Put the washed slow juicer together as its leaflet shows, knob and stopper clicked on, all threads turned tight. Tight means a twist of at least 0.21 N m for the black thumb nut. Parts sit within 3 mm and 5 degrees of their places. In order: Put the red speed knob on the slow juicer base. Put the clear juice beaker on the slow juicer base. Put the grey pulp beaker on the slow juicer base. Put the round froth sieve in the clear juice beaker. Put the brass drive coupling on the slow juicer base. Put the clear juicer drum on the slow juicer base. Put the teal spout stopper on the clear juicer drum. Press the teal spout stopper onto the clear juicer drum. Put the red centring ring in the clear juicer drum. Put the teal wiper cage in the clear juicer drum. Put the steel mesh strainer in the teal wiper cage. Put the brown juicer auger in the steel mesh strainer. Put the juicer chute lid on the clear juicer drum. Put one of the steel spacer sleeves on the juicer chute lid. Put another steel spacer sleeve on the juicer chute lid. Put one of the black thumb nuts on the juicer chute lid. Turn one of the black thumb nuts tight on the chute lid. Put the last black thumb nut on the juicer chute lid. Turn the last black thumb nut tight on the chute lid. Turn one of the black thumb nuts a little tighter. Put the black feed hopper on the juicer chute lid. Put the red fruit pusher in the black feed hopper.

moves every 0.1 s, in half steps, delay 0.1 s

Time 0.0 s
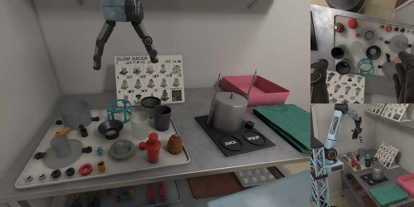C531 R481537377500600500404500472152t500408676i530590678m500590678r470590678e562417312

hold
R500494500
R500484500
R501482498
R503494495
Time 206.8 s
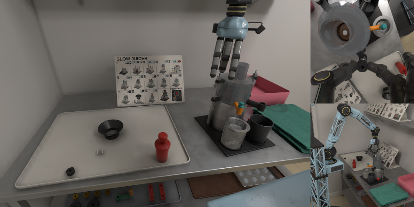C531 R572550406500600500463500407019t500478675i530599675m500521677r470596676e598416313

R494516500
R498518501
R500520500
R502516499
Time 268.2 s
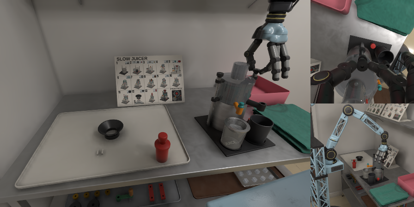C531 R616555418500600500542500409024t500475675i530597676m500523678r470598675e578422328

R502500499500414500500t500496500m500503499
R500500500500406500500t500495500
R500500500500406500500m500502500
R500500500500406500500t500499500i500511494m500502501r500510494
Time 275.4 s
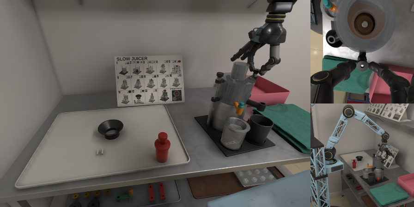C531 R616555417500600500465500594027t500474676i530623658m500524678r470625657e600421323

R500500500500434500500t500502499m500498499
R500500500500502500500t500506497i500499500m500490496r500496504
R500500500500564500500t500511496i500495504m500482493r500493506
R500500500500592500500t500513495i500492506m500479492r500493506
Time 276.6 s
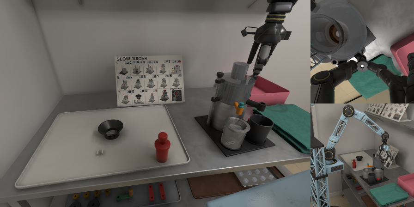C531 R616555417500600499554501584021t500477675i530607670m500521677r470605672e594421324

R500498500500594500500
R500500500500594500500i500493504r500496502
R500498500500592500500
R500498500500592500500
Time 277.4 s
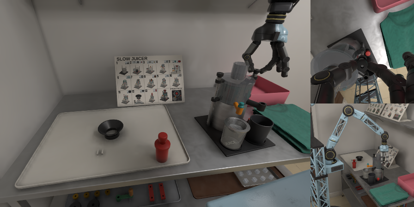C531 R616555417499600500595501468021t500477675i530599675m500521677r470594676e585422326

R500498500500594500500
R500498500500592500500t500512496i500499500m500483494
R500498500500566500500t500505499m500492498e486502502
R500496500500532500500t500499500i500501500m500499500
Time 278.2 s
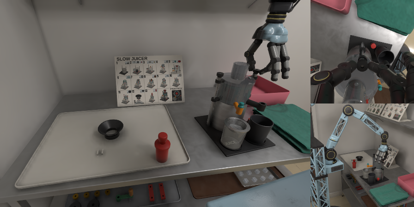C531 R616555418500600500542501409025t500475676i530598675m500523678r470594677e579422328

Rt500496500m500503500
hold
Ri500506497r500507497
R500500500500488500500i500514491m500502500r500517491
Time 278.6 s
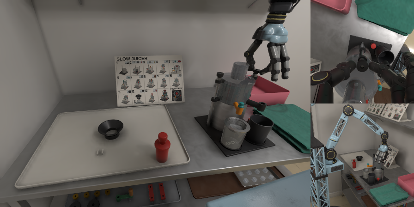C531 R616555418500600500543501409030t500472676i530598675m500525677r470594677e579423328

R500500500499454498500t500499500i500519487r500520488
R500500500499420498500i500517487r500519487
R500500500500406500500i500513490r500515489
R502500499500406500500i500508494
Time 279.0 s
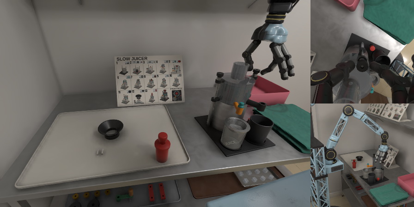C531 R616556418500600500567500426033t500471676i530616664m500527677r470614665e581422327

R502500499500406500500r500505496
R499500498500406500500i500501499r500502498
R499500498500406500500
R500500500500406500500i500501499r500501499
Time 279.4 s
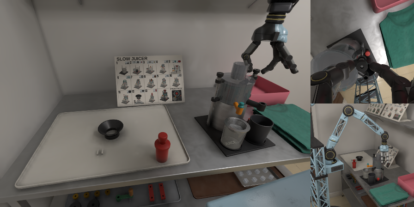C531 R616556418500600500599500483033t500471676i530624658m500527677r470623658e586422326

R500498500500406500500
R500498500500406500500
R498500499500408500500m500500501
R499500498500408500500
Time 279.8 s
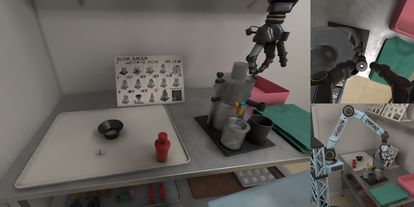C531 R616556418500600500588500548033t500471675i530625657m500527677r470624657e590421325

R500500500500406500500
R502500499500406500500
R500500500498406501500e530500496
R500500500498408501500
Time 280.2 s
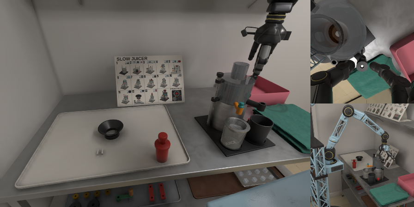C531 R616556417500600500539500592033t500471675i530625657m500527678r470624657e595421324

R500500500500408500500t500503501m500496500
R500498500500406500500t500504501m500494500
R500498500500406500500t500505500
R500500500500406500500t500506500m500494500
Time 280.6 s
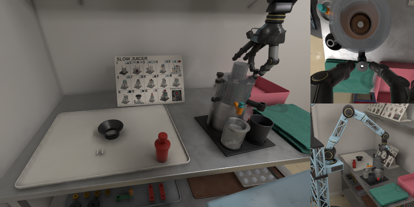C531 R616556417500600500474500597028t500473676i530625657m500524678r470624657e600421323

R500502500500410500500t500502499i500499501m500496499
R499500498500460500500t500506498i500496503m500489496r500496504
R500500500500530500500t500511496i500493506m500482493r500493506
R500500500500580500500t500513495i500493506m500479491r500493506
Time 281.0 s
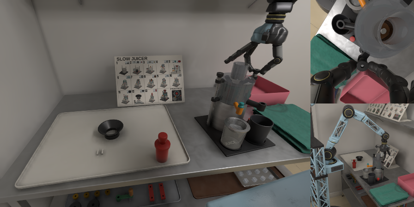C531 R616555418500600500428500569023t500476676i530624658m500522679r470624657e604421322

R500500500500596500500t500513495i500492506m500479491r500492506
R500498500501596502500i500492506m500479492r500492506
R499498498500594500500i500492506r500492506
R499498498500594500500i500492505r500492505
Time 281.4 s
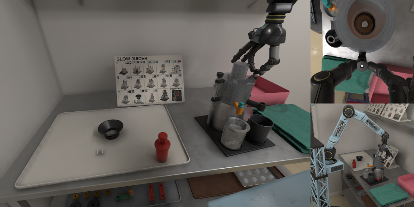C531 R616556418500600500480500598021t500477675i530614665m500520678r470614665e599421323

R500498500500594500500i500492505r500492505
R500498500500594500500i500492505r500493504
R500498500500594500500i500492504r500493504
R500498500500594500500
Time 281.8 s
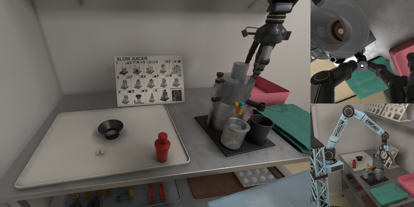C531 R616556417500600500545500589020t500477675i530605672m500521678r470605672e595421324

R500498500500594500500i500496502r500495502
R500498500500594500500i500495502
R500498500500594500500r500497501e484500502
R500498500500592500500r500496502
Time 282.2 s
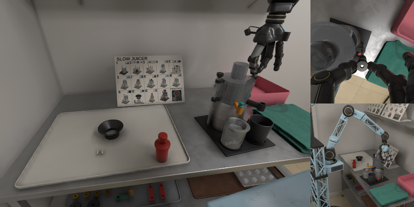C531 R616556417500600500591500542020t500477675i530598675m500520678r470598675e590421325

R500498500500592500500
R500498500500594500500
R500498500500594500500
R501498502500594500500
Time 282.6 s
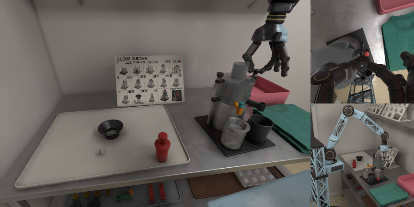C531 R616556417500600500597500477021t500476675i530595676m500520678r470595676e586421326

R501498502500594500500
R501498502500594500500
R501498502500586500500t500509497m500486495
R501498502500554500500t500503499m500496499
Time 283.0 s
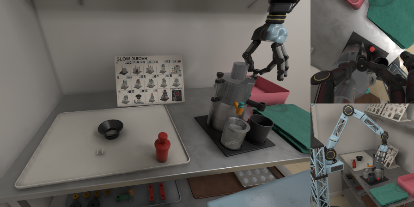C531 R616556417500600500563500422021t500476675i530595676m500520678r470594677e581422327

R500496500t500499500m500501500
R502498499
R502502499500490500500t500499500
R500502500500456500500t500499500m500500499
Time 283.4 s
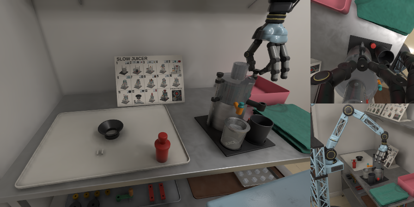C531 R616555417500600500542500409024t500475676i530595676m500523679r470594677e579422328

R500502500500422500500t500496500m500503500
R500500500500406500500t500495500m500504500
R500500500500404500500t500495500
R500500500500406500500t500498500i500509496m500503500r500509496
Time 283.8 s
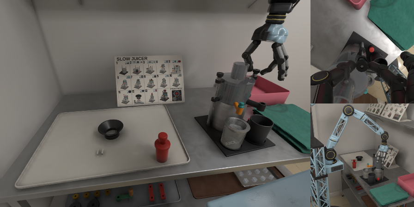C531 R616556417500600500577500436030t500472676i530595676m500525678r470594677e582422327

R502500499500406500500i500517491r500517491
R502500499500406500500t500501500i500517490m500501500r500517490
R500498500500406500500i500516489r500515490
R498498499500406500500i500514489r500513490
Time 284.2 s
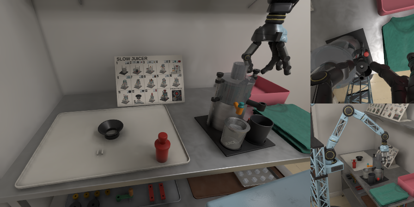C531 R616556418500600500600500498035t500470676i530609669m500528678r470609669e587421326

R500500500500406500500i500511492r500511491
R499502498500406500500t500499500e531498491
R500500500500408500500i500503498r500504497
R502498499501408502500r500502498
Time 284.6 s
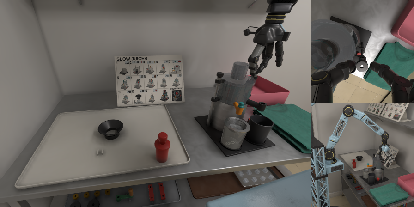C531 R616556418500600500579500561033t500471676i530624658m500528678r470622659e592421325

R500498500501406502500r500501499
R500500500500406500500
R499500498500408500500
R499500498500408500500t500503500i500501499m500496500
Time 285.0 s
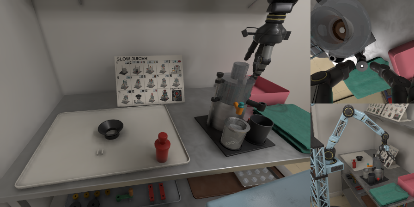C531 R616556418500600500525500597034t500470676i530624658m500528678r470621660e597421324

R500500500500406500500t500505500m500494500
R500500500500406500500
R500500500500406500500t500505500i500501499m500494500
R500500500500408500500t500505500
